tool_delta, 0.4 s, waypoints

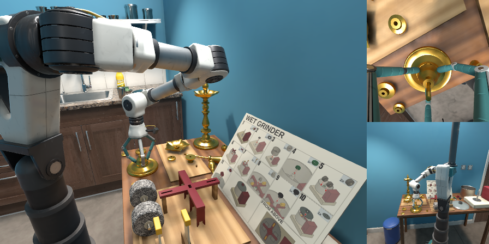R -213 489 784, 0 100 -1, -65 -1 -76, 49, tips 0 -30 179, 27 16 179, -27 16 179. Base. Camera 509, -2 35 94, 100 5 0

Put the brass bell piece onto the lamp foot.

R501500482500500500499t500501501i500500502m501500502 B500500500
